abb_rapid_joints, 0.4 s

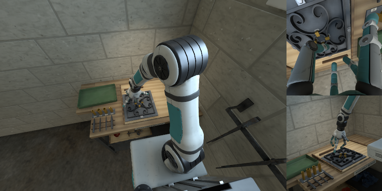R joints -18 21 125 0 17 -3, 536 159 151, 29 10 -95, 89 35 30, 53, tips 0 -35 147, 107 -35 135, 20 28 146, -20 28 147, -113 -36 129. Torso joints 777. Base. Camera 15 174 854, 59 -11 -80, -18 -98 0
MoveAbsJ [-18.3,20.6,124.5,0.4,17.1,-3.2], vmax, fine, tool0;
g_MoveTo 53.4;
Set_thumb [0.0,-34.9,146.6];
Set_index [106.8,-35.1,134.5];
Set_middle [20.3,28.3,146.4];
Set_ring [-20.3,27.8,146.6];
Set_little [-113.0,-36.4,129.1];
Set_torso [776.6];
Set_base [0.0,0.0,0.0];

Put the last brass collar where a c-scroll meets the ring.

MoveAbsJ [-19.3,12.6,136.3,2.1,-2.1,-5.0], vmax, fine, tool0;
g_MoveTo 53.7;
Set_thumb [0.0,-34.6,146.4];
Set_index [109.5,-36.0,132.0];
Set_middle [20.2,28.3,146.7];
Set_ring [-20.4,27.8,146.7];
Set_little [-113.1,-36.3,129.3];
